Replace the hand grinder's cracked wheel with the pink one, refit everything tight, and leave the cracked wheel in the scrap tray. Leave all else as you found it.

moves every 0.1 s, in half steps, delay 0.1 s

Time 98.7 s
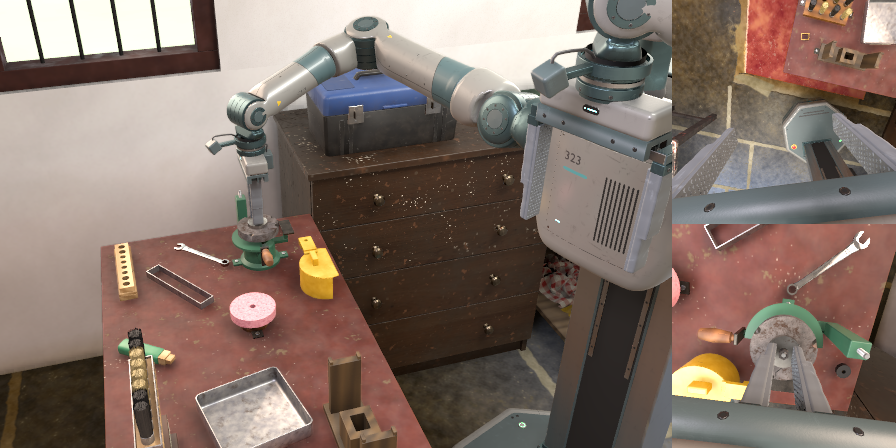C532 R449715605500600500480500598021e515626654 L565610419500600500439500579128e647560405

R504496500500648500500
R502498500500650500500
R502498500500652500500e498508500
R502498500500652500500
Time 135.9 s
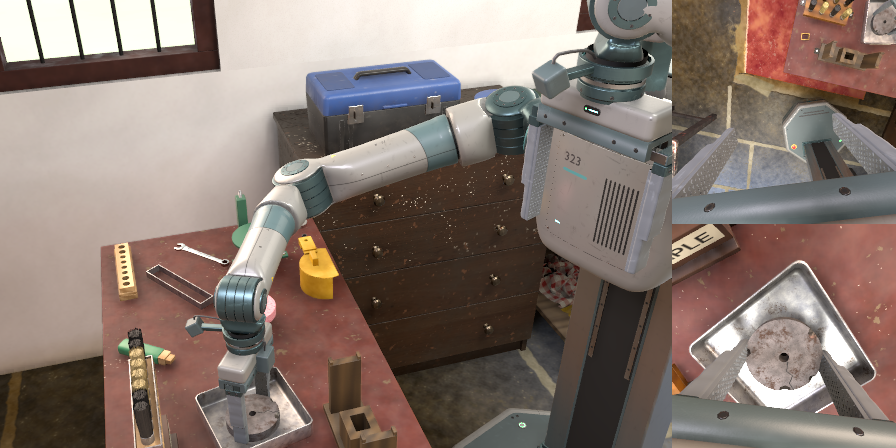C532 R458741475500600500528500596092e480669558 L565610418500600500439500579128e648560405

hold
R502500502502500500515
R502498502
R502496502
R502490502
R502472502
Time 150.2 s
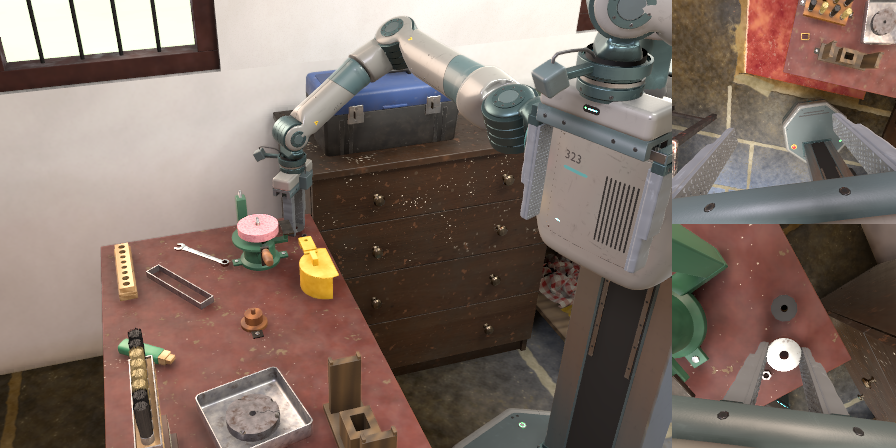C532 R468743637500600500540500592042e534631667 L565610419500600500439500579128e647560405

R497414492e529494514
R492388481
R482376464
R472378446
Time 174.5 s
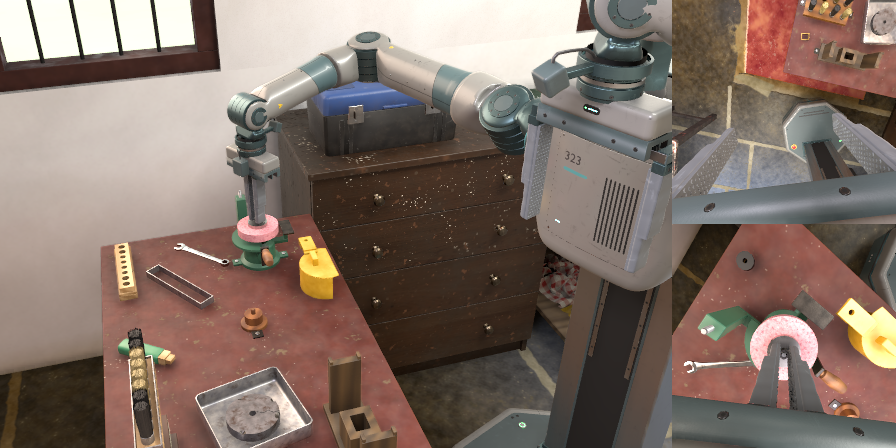C532 R449715605500600500565500424011e516635656 L565610419500600500439500579128e647560405

R502498498500654500500
R502498498500654500500
R502498498500652502500
R502498498500652502500
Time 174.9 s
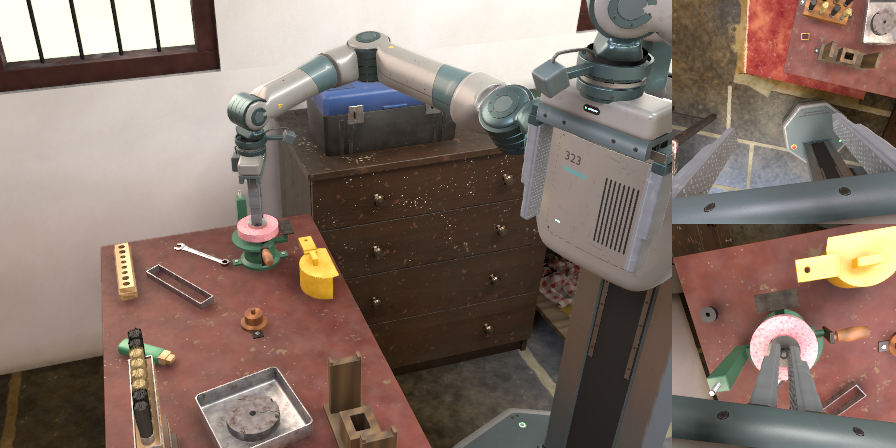C532 R449715605500600500488500401011e516635656 L565610419500600500439500579128e647560405

R502498498500652500500
R502498498500654500500
R502498498500654500500
R502498498500652500500
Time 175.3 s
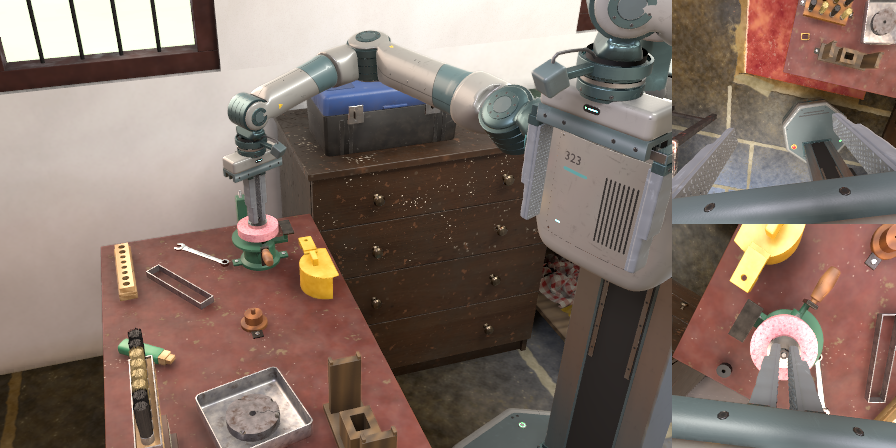C532 R449715605500600500419500442011e516635656 L565610419500600500439500579128e647560405

R502498498500652500500e498508500
R502498498500652500500
R502498498500624500500
R502498498500580500500
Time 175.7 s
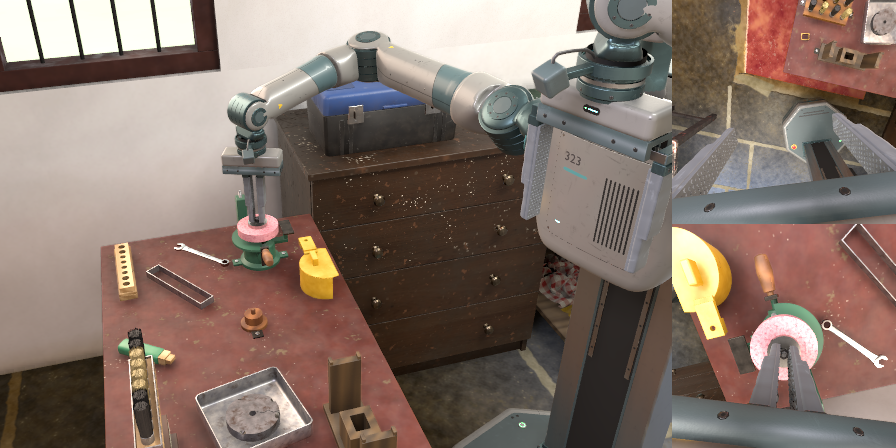C532 R449716605500600500402500521011e516635656 L565610419500600500439500579128e647561405

hold
hold
hold
hold
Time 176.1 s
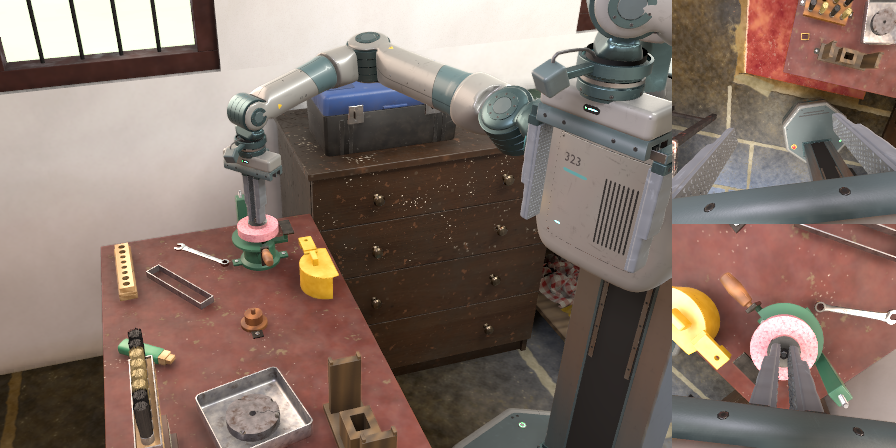C532 R449716605500600500415500553011e515635656 L565610419500600500439500579128e647561405

R502498498500492502510
R502498498500454502500
R502498500500410502500
R502498502500374500500
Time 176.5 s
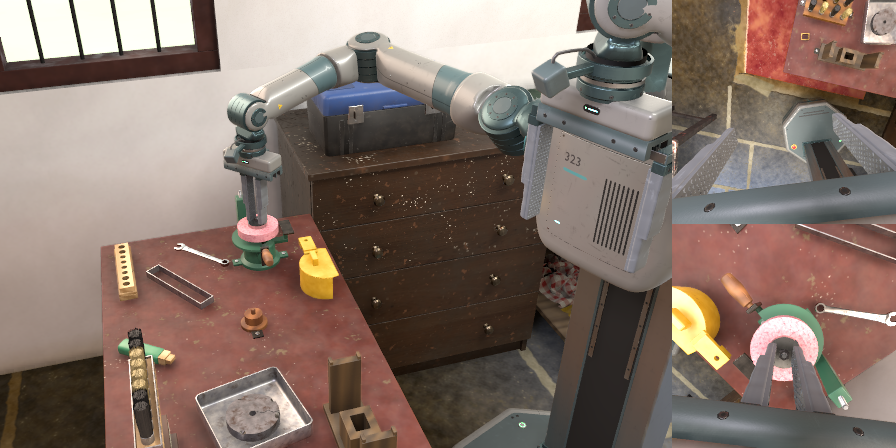C532 R449716604500600500412500548021e516635656 L565610419500600500439500579128e647561405

R502498502500358500500
R502498500500352500500
R504498500500350500500
R504496498500348500500
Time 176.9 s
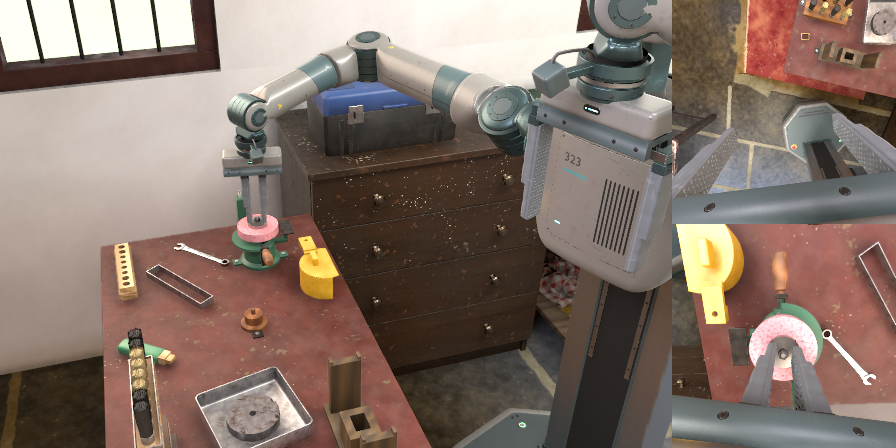C532 R449716604500600500402500479021e516635656 L565610419500600500439500579128e647561405

R504496500500348500500
R502496500500348500500
R502498500500348500500
R502498500500348500500
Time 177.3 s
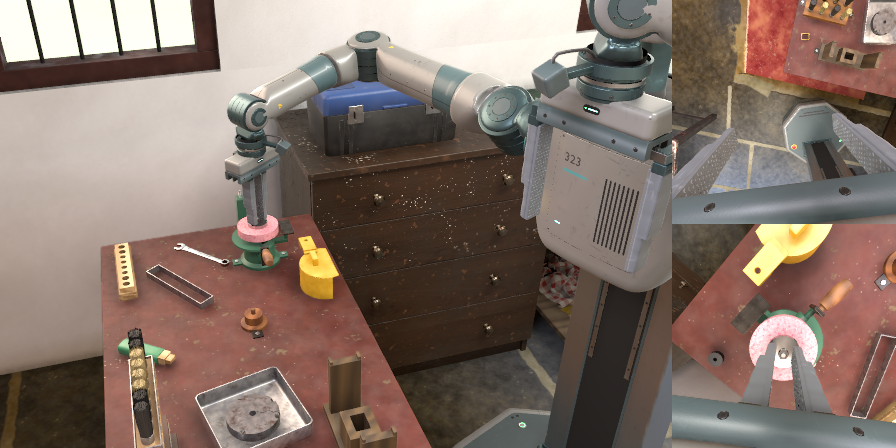C532 R449716604500600500449500414021e516635656 L565610419500600500439500579128e647561405

R502498498500348500500
R502496498500348502500e498508502
R502496498500348500500
R502496500500348500500
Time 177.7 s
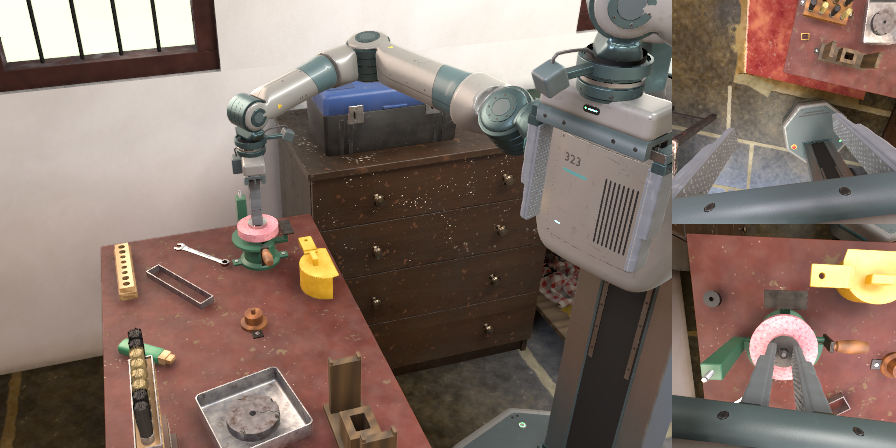C532 R449716604500600500528500404021e516635656 L565610419500600500439500579128e647561405

R502498500500348500500
R502498500500348500500
R504498500500348500500
R504496500500348500500
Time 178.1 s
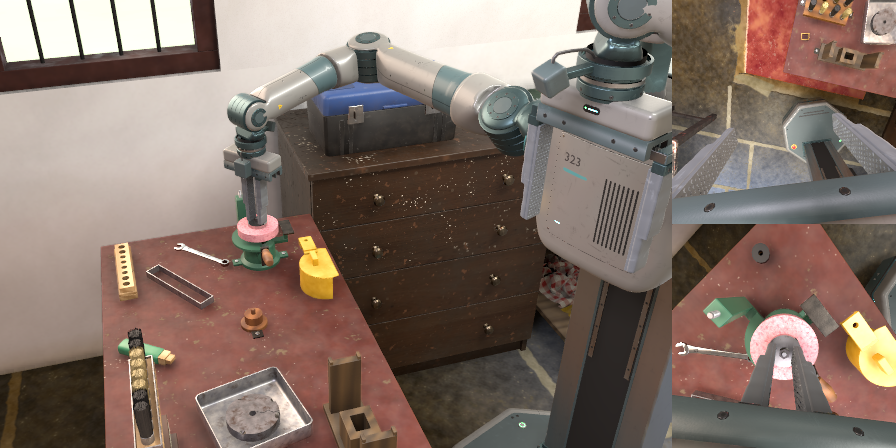C532 R449716604500600500590500456021e516635656 L565610419500600500439500579128e647561405

R504496500500348500500
R502496500500348500500
R502498500500348500500
R502498500500348500500
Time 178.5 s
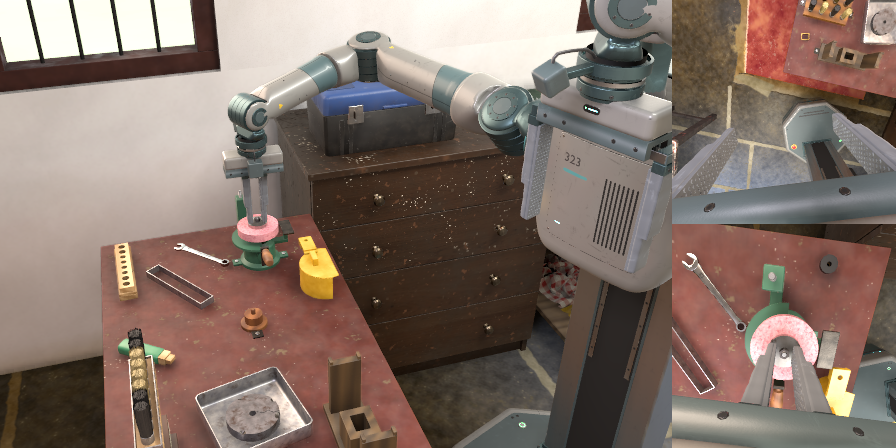C532 R449716604500600500593500536021e516635656 L565610419500600500439500579128e647561405

R502498500500348500500
R502498498500352500500
R502498498500384500500
R504498498500426500479
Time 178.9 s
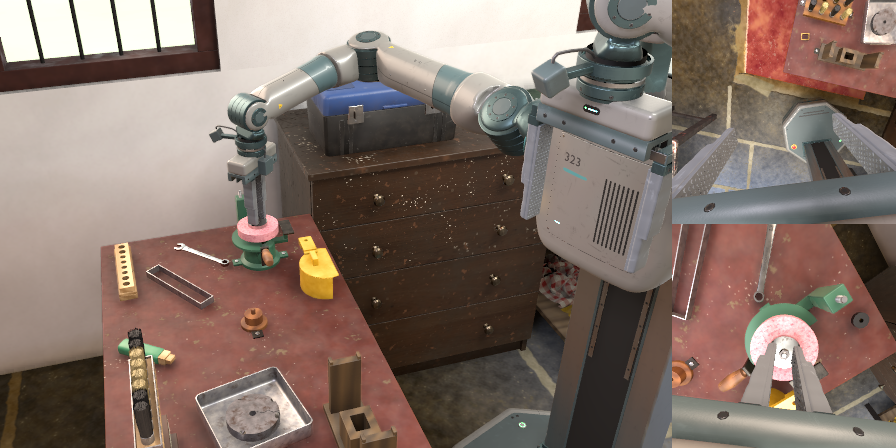C532 R449716605500600500537500593021e516635656 L565610419500600500439500579128e647561405

R504498500500462500500
R502496498500486500500
R502496498500530500500
R502496498500578500500
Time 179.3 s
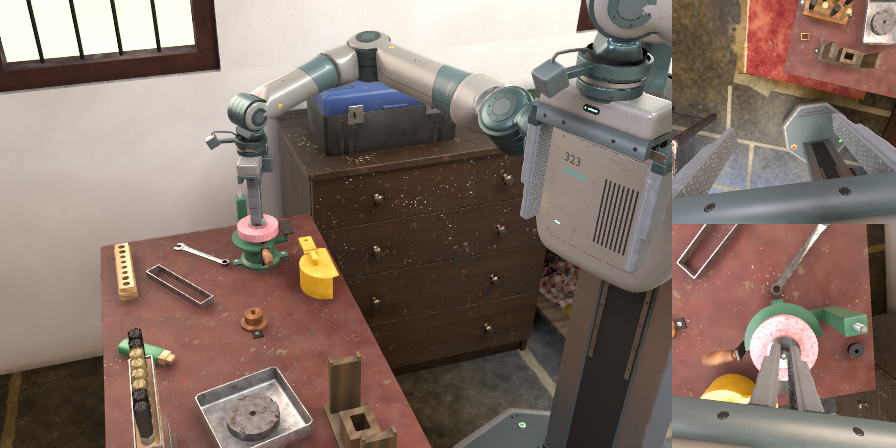C532 R449716605500600500505500600011e516635656 L565610419500600500439500579128e647561405

R502498498500620500500
R502498498500640500500
R502498498500650500500
R502498498500652500500
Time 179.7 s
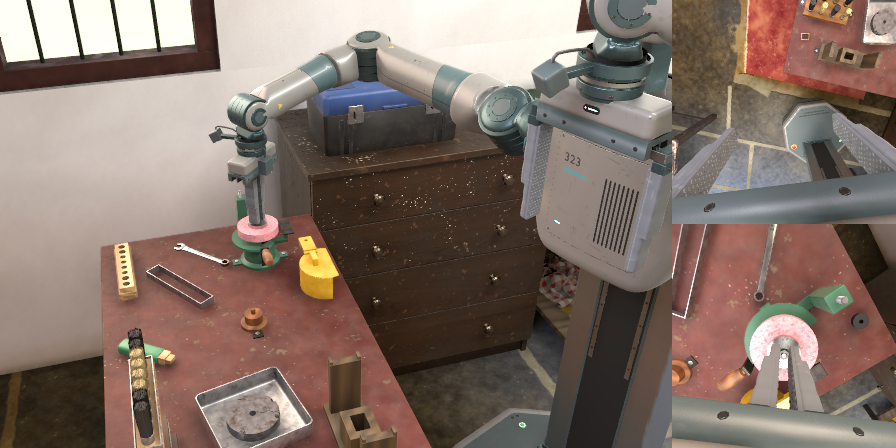C532 R449716605500600500553500585011e516635656 L565610419500600500439500579128e647561405

R502498498500654500500e498510500 Le496498500
R502498498500654500500
R502498498500654500500
R502498498500654500500
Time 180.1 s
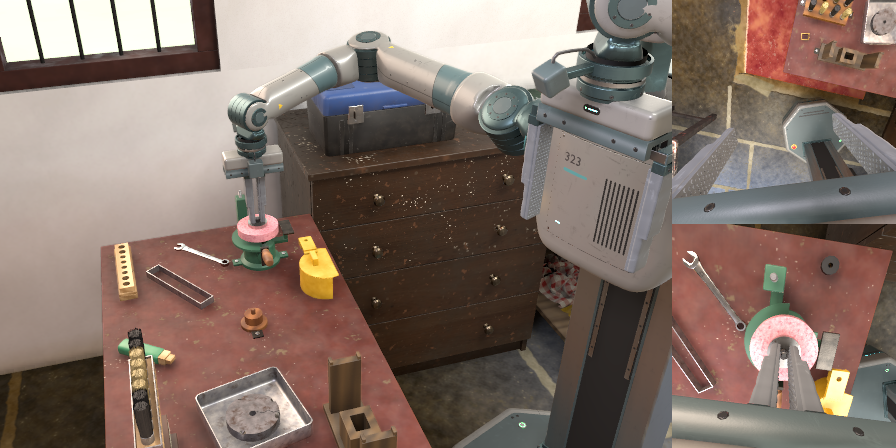C532 R449716605500600500598500518011e516635656 L565610419500600500439500579128e647561405

R502498498500654500500
R502498498500654500500
R502498498500652500500
R502498498500652502500
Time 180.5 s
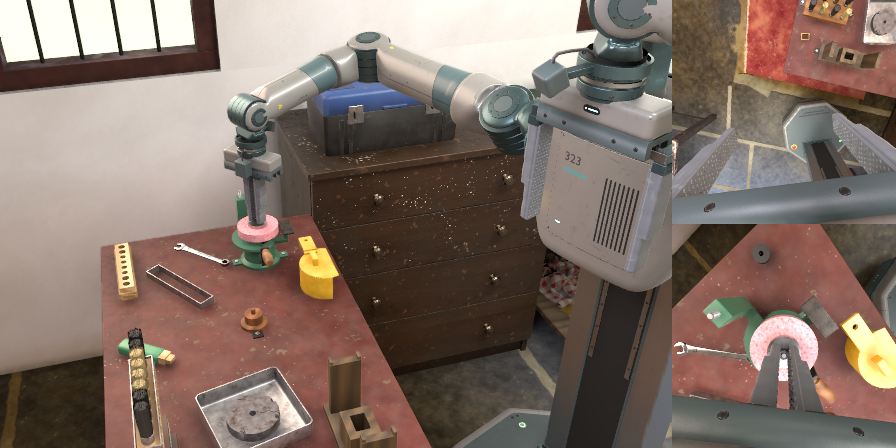C532 R449716605500600500579500439011e516635656 L565610419500600500439500579128e647561405

R502498498500652502500
R500498498500654500500
R500498498500654500500
R500498498500654500500
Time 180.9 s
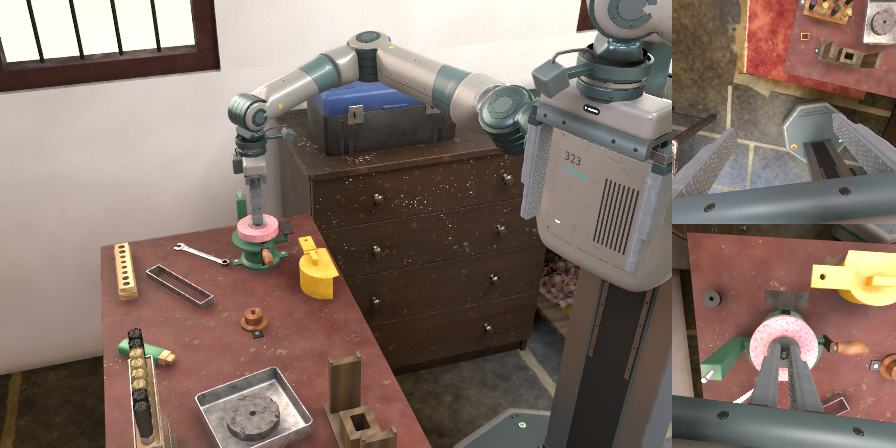C532 R449716605500600500509500400011e516635656 L565610419500600500439500579128e647561405

R500498498500652500500
R502498498500652500500
R502498498500652500500
R502498500500654500500
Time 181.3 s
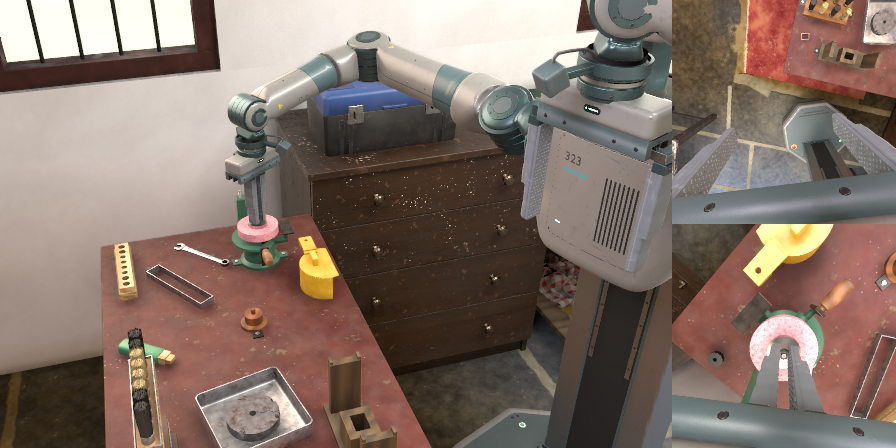C532 R449716605500600500433500426011e516635656 L565610419500600500439500579128e647561405

R502498500500654500500
R502498500500654500500
R502498498500652500500e496510500
R502498498500624500500
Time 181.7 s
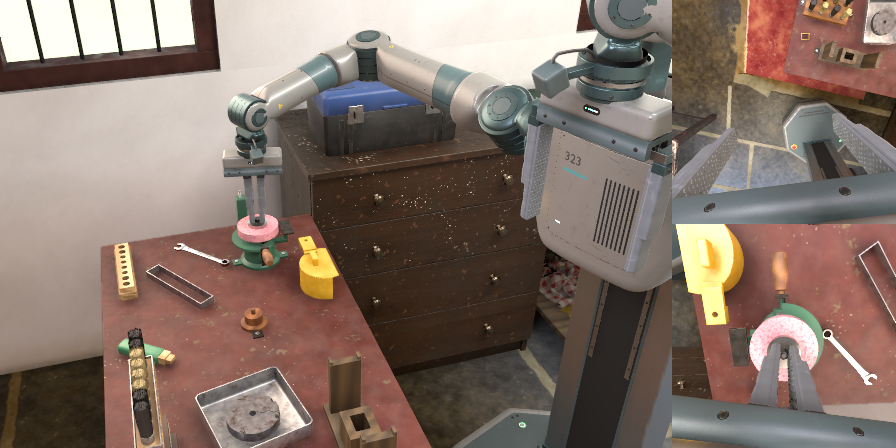C532 R449716604500600500400500500011e516634656 L565610418500600500439500579128e647561405

R502498498500580500500
hold
hold
hold
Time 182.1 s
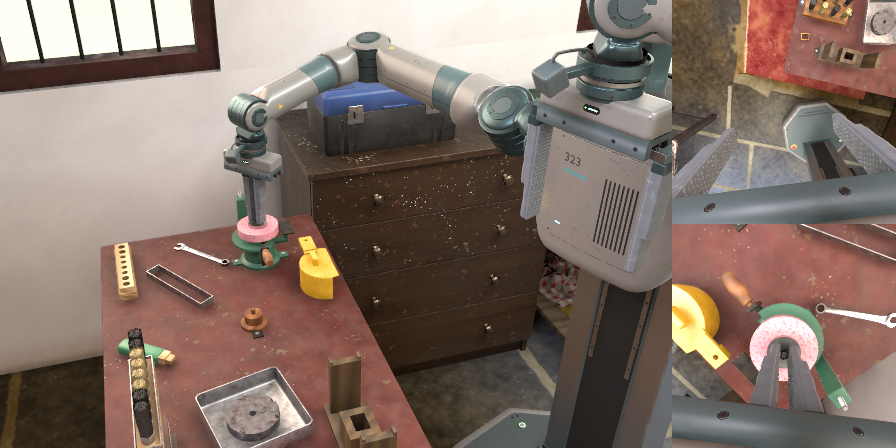C532 R449716604500600500414500552011e516635656 L565610419500600500439500579128e647561405

hold
R502498500500492500510
R502498500500454500500
R502498500500410500500
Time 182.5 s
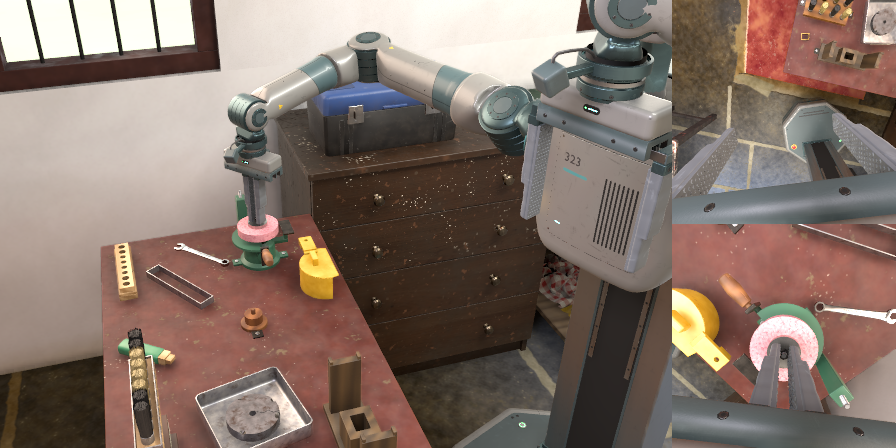C532 R449716604500600500415500553014e516635656 L565610419500600500439500579128e647561405

R502496500500374500500
R502496500500358500500
R502496500500352500500
R504496500500350502500
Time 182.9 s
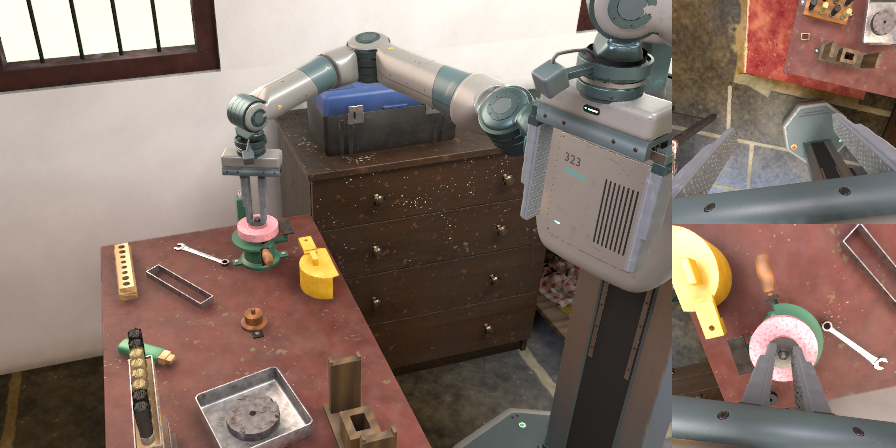C532 R449716604500600500400500499021e516635656 L565610419500600500439500579128e647561405

R504498500500348502500
R504498500500348502500
R502498498500348500500
R502496498500348500500
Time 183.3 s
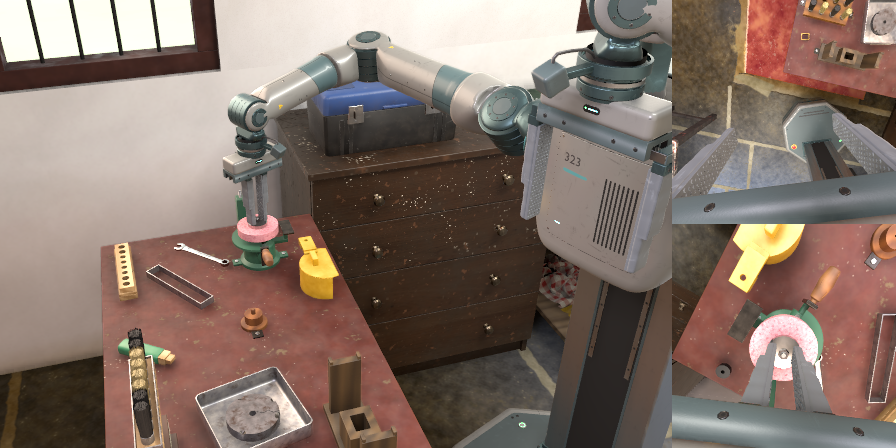C532 R449716605500600500432500426021e516635656 L565610419500600500439500579128e647561405

R502496498500348500500
R502496500500348500500
R502498500500348500500
R502498500500348500500
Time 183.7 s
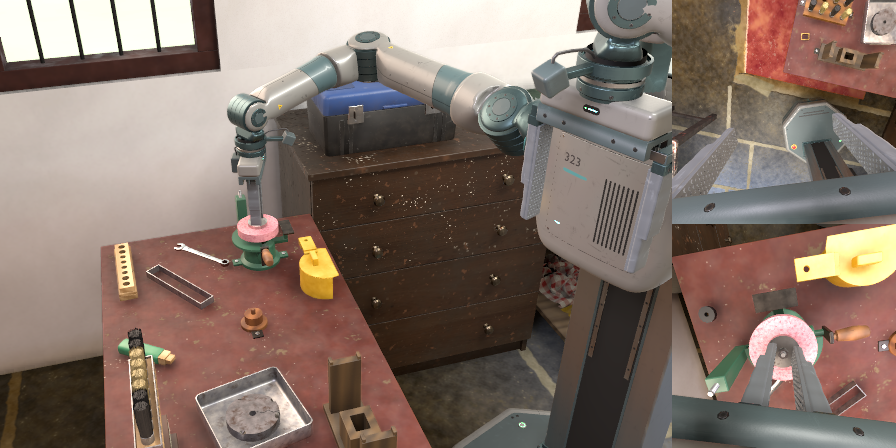C532 R449716604500600500508500400021e516635656 L565610419500600500439500579128e647561405

R502498500500348500500
R502498500500348502500
R504496500500348502500
R504496500500348500500e498508502
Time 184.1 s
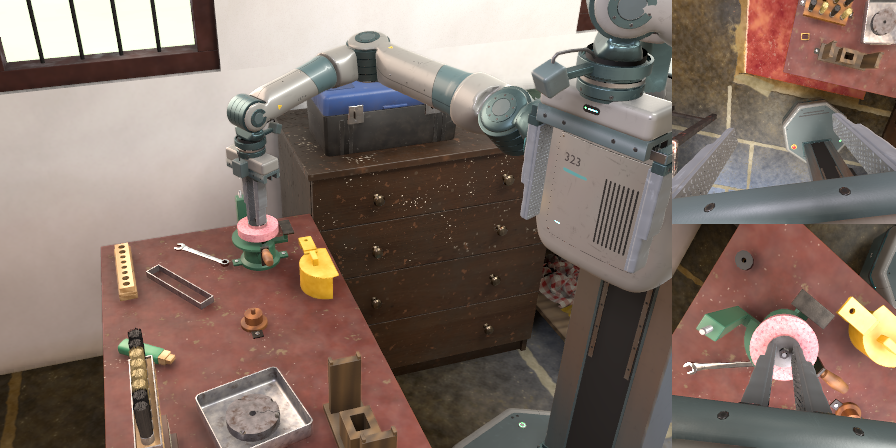C532 R449716604500600500579500439021e515635656 L565610419500600500439500579128e647561405

R504496498500348500500
R502498498500348500500
R502498500500348500500
R502498500500348500500
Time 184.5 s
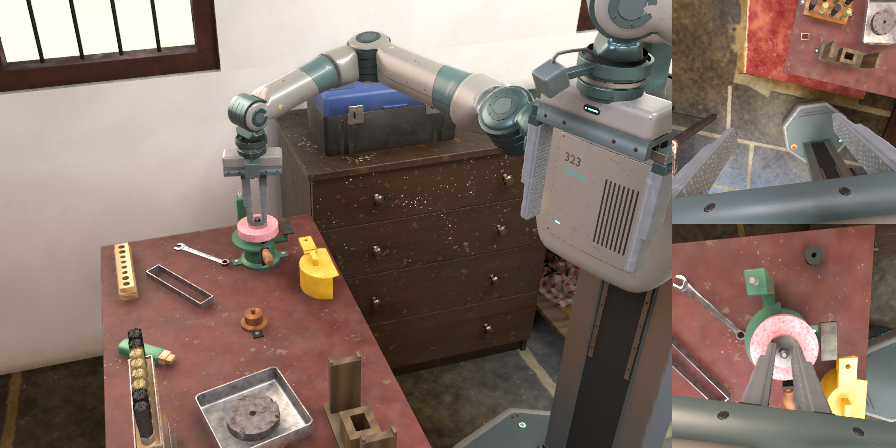C532 R449716604500600500599500516021e516635656 L565610419500600500439500579128e647561405

R502496500500348500500
R502496500500348500500
R502498500500352500500
R502498500500384500500
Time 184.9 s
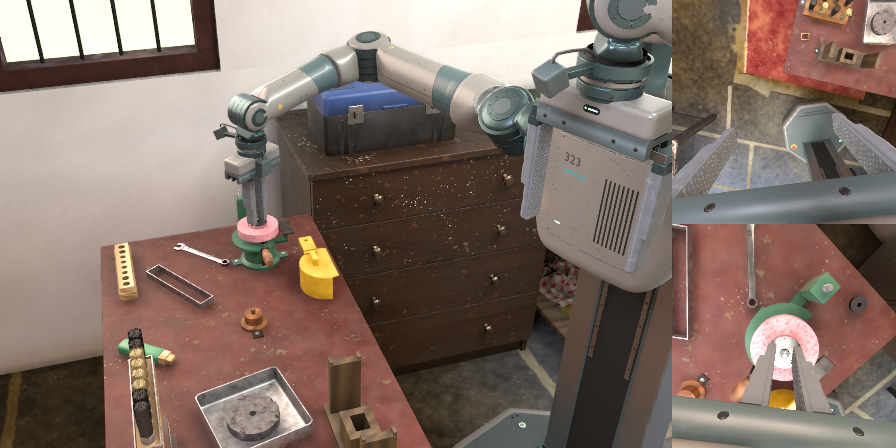C532 R449716604500600500555500584021e516635656 L565610419500600500439500579128e647561405

R504498498500426500479
hold
R504496498500482500500
hold
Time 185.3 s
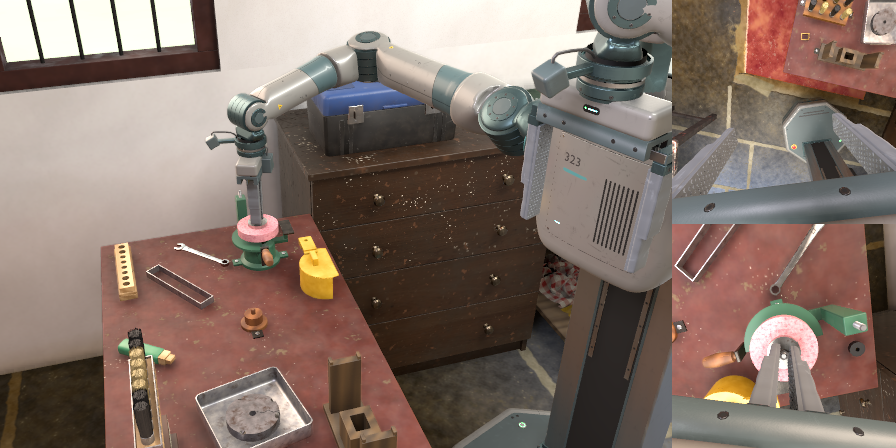C532 R449716605500600500507500600012e516635656 L565610419500600500439500579128e647561405

hold
hold
hold
R502496498500546500500
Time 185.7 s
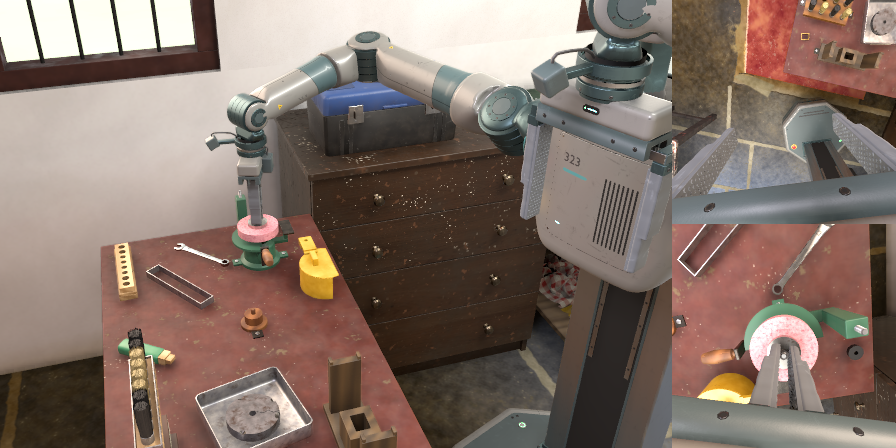C532 R449716605500600500503500600011e516635656 L565610419500600500439500579128e647561405

R502498498500594500500
R502498498500632502500
R502498498500646502500
R502498498500652502500
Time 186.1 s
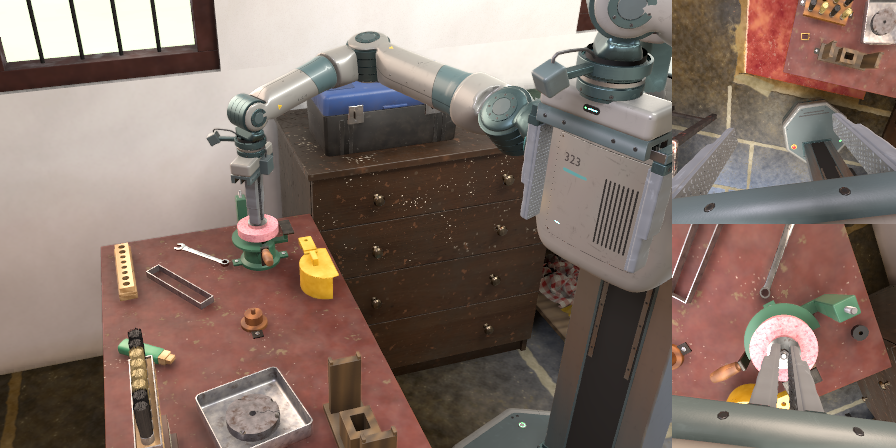C532 R449716605500600500540500592011e516635656 L565610419500600500439500579128e647561405

R502498498500654500500
R502498498500654500500
R502498498500648502500
R502498498500622502500
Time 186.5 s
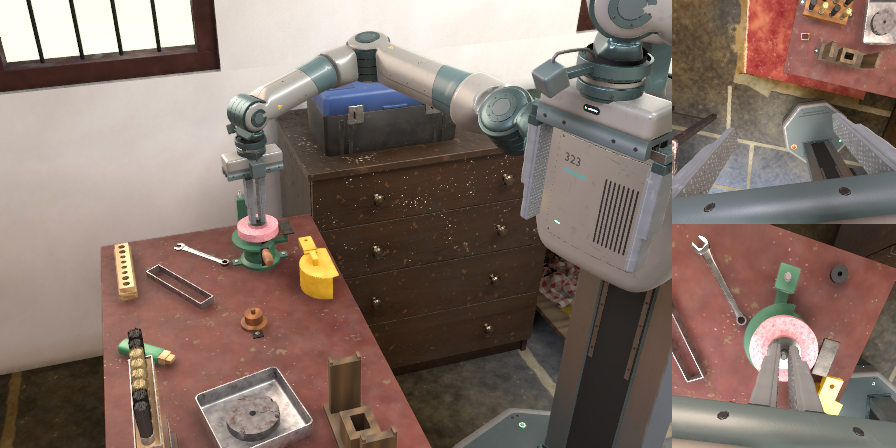C532 R449716605501600501594499533011e515635655 L565610419500600500439500579128e647561405

R502498498498594502500
R502498498498570502500
R502498498500558502500
R502498498500554502500
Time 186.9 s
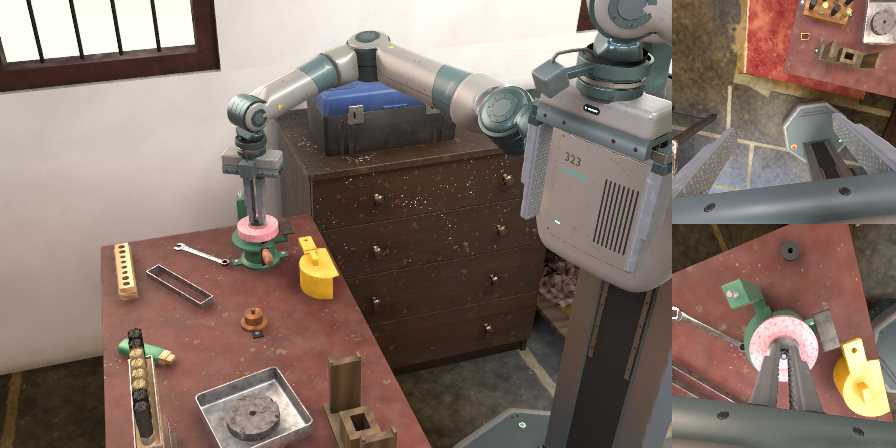C532 R449716605500600500597500475011e516635656 L565610419500600500439500579128e647561405

R502498498500556500500
R502498498500582500500
R502498498500612500500
R500498498500636502500
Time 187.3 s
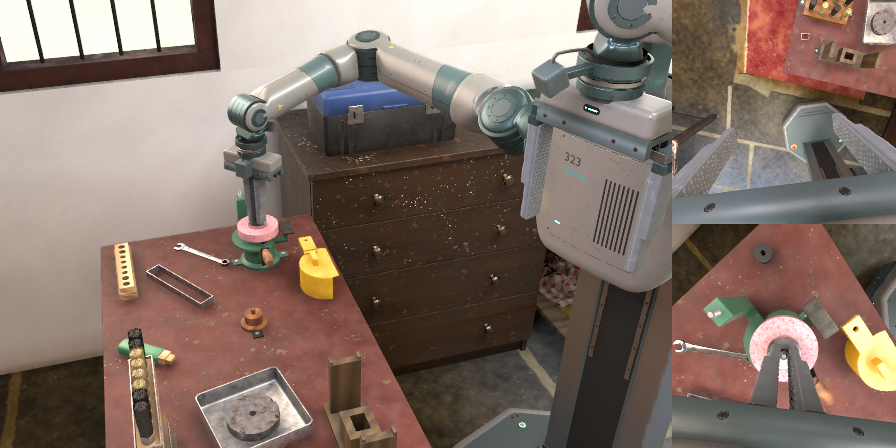C532 R449716605500600500583500445011e516635656 L565610419500600500439500579128e647561405

R500498498500646502500
R500498498500652502500
R500498498500654502500
R500498498500654502500
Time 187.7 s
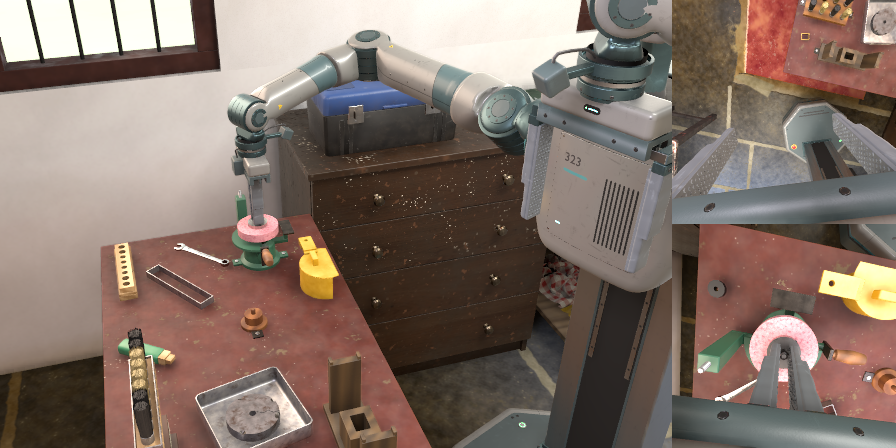C532 R449716605500600500523500403011e516634656 L565610419500600500439500579128e647561405

R500498498500652500500
R500498498500640500500e496510500
R500498498500626500500
R500498500500616502500
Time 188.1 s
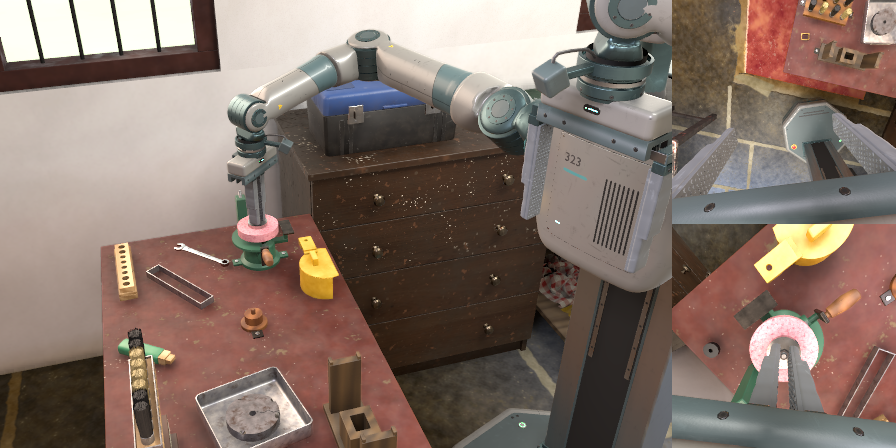C532 R449716604500600500444500417011e516634655 L565610419500600500439500579128e647561405

R500498500500610502500
R502498500500608500500
R502498500500608500500
R502498500500608500500
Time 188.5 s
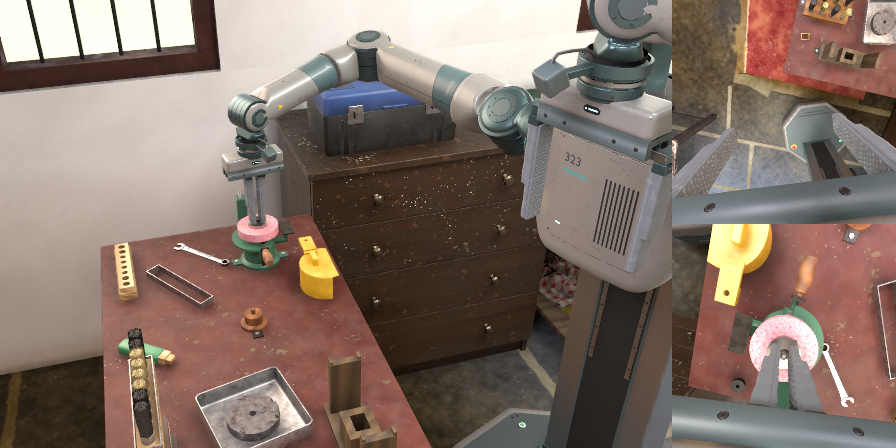C532 R449716604500600500406500465011e516635656 L565610418500600500439500579128e647561405

R502498500500608500500
R502498500500608500500
R502498500500602500500
R502498500500576500500
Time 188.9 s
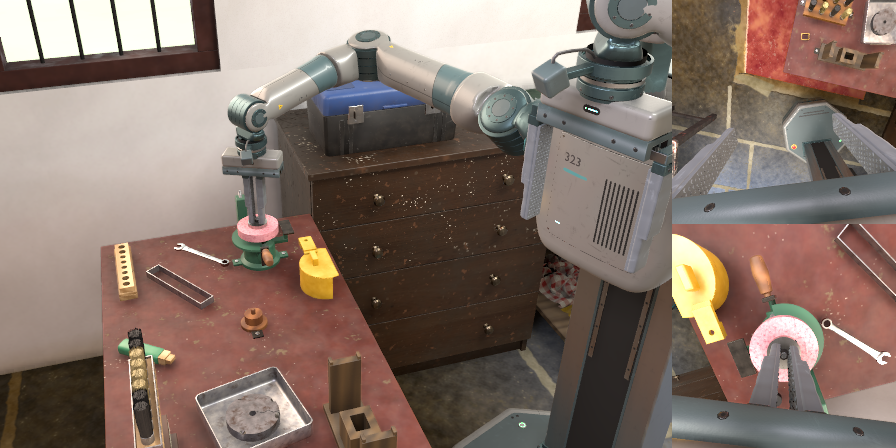C532 R449716604500600500403500523011e516634656 L565610419500600500439500579128e647561405

hold
hold
hold
hold
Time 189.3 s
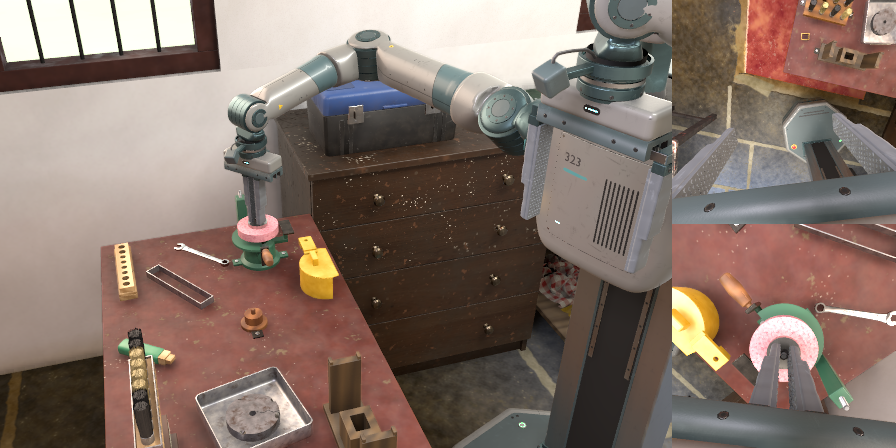C532 R449716604500600500415500552011e516634656 L565610419500600500439500579128e647561405

hold
R502498500500454500510
R502498500500408500500
R502498498500372500500
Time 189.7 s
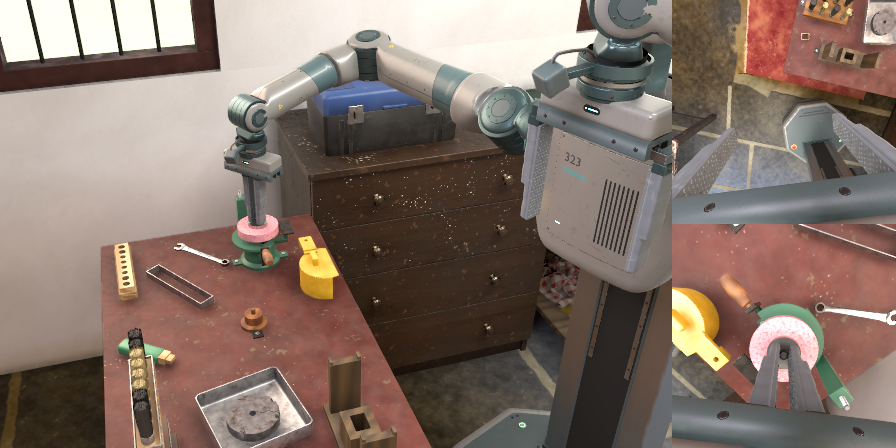C532 R449716605500600500413500549022e516634656 L565610419500600500439500579128e647561405

R502498498500356500500
R502498498500352500500
R502498500500348502500
R504498500500348502500
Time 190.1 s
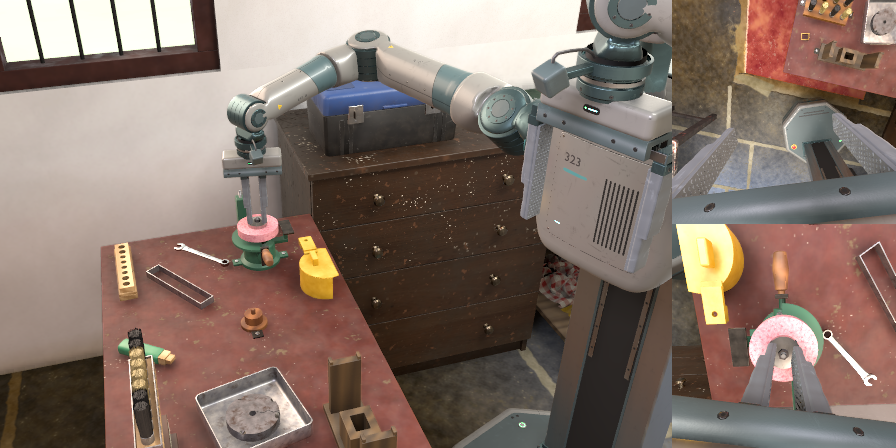C532 R449716604500600500402500479021e515634655 L565610419500600500439500579128e647561405

R504498500500348502500
R502498500500348500500e496510500
R502498500500348500500
R502498498500348500500
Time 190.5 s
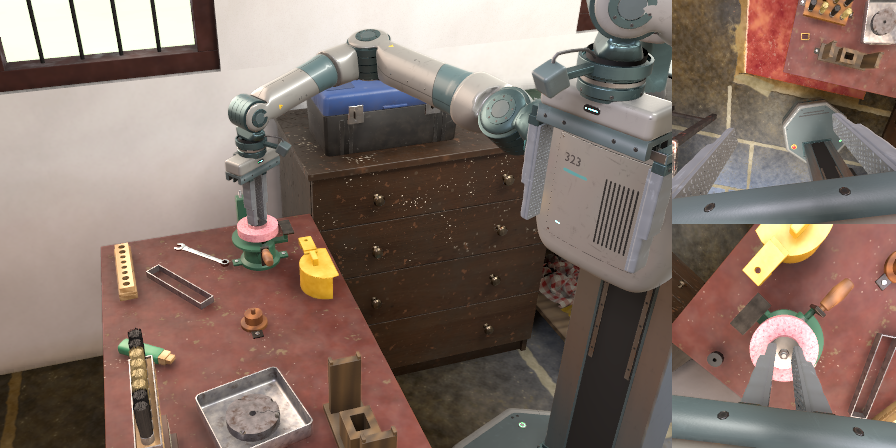C532 R449716605500600500449500414021e516634656 L565610419500600500439500579128e647561405

R502498500500348500500
R502498498500348500500
R502498500500348500500
R502500500500348500500
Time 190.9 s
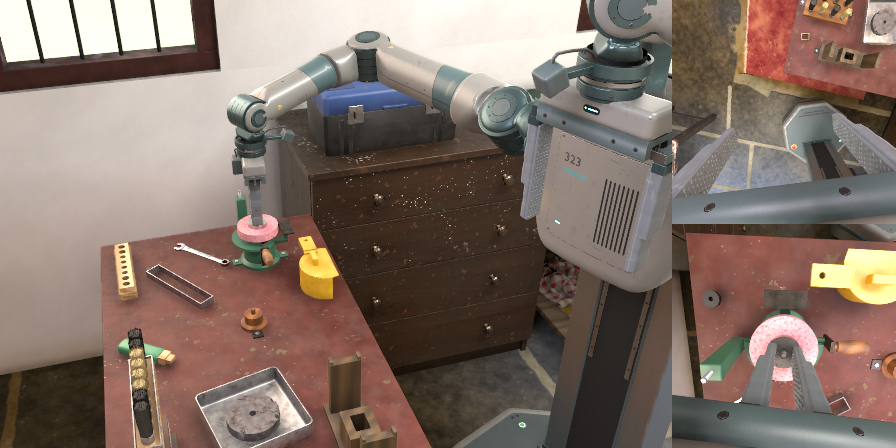C532 R449716604500600500528500404021e515635656 L565610419500600500439500579128e647561405

R504498500500348500500
R504498500500348500500
R504498500500348500500
R502498500500348500500
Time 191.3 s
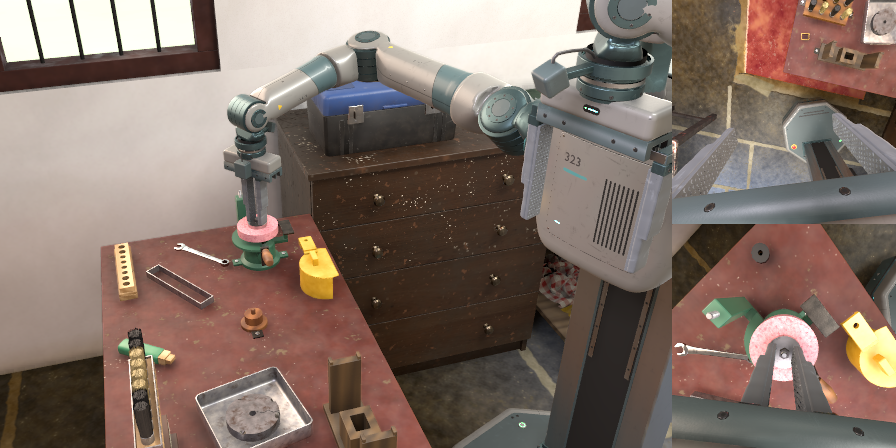C532 R449716604500600500590500456021e515635655 L565610419500600500439500579128e647561405

R502498498500348500500
R502498498500348500500
R502498498500348500500
R502498500500348500500
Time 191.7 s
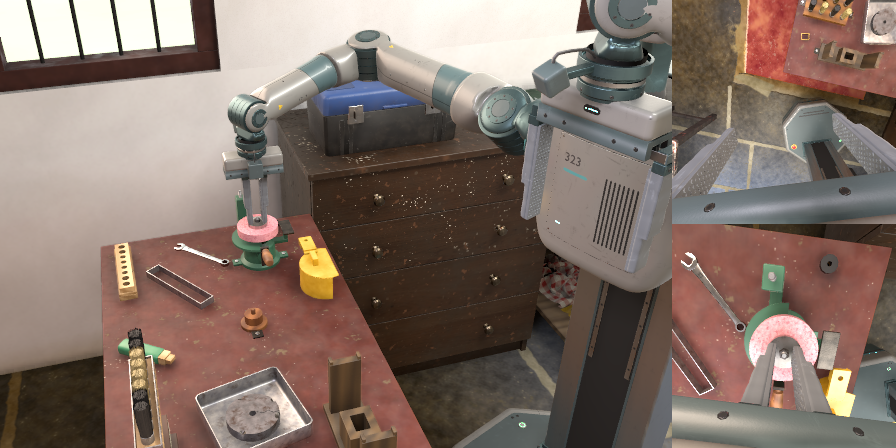C532 R449716604500600500593500536021e515634655 L565610419500600500439500579128e647561405

R504498500500348500500
R502498500500352500500e496510500
R502498500500384500500
R502498500500426500479
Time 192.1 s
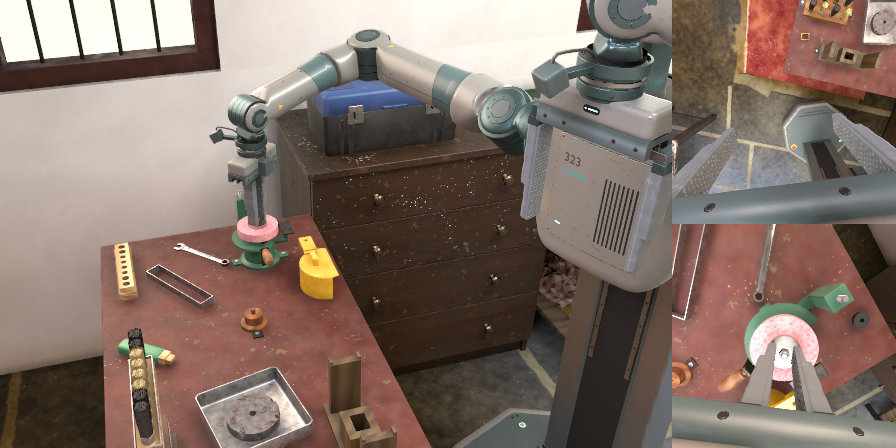C532 R449716604500600500537500593021e516634656 L565610419500600500439500579128e647561405

R502498500500462500500
R502498500500482500500
hold
hold
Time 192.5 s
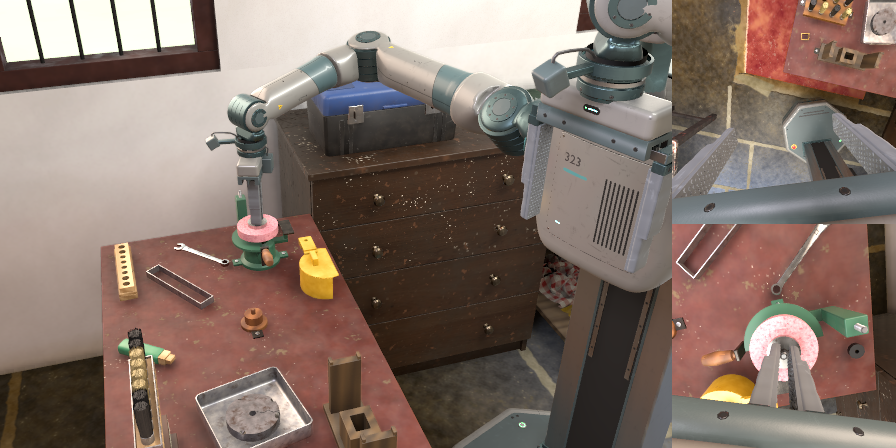C532 R449716605500600500505500600012e516635656 L565610419500600500439500579128e647561405

hold
hold
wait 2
R502498498500538500500
R502498498500578500500
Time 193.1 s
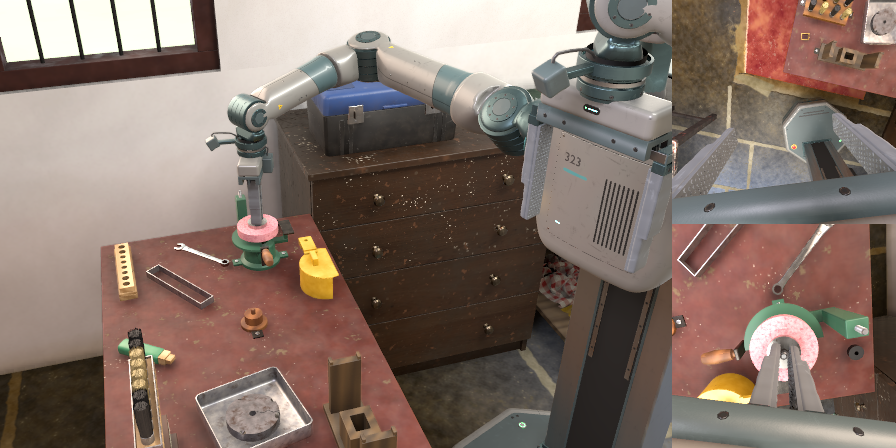C532 R449716605500600500504500600011e516635656 L565610419500600500439500579128e647561405

R502498498500610500500
R502498498500622500500
R502498498500626500500
R502498500500490500500
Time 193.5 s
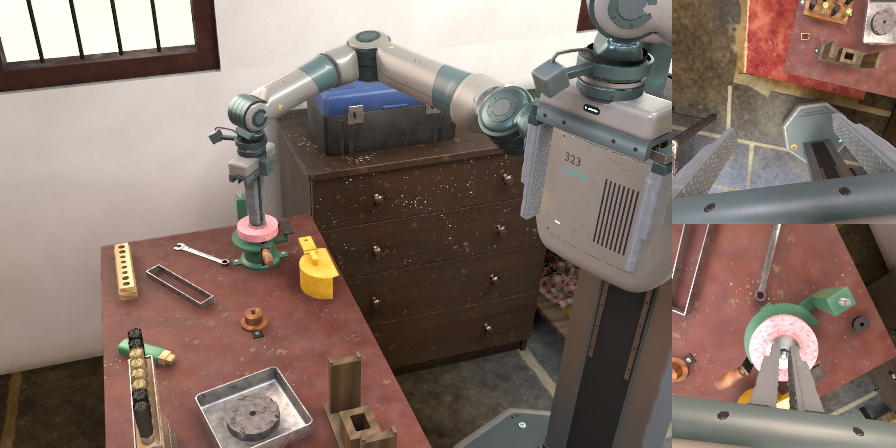C532 R449716605500600500549500587012e516635656 L565610419500600500439500579128e647561405

hold
hold
hold
hold
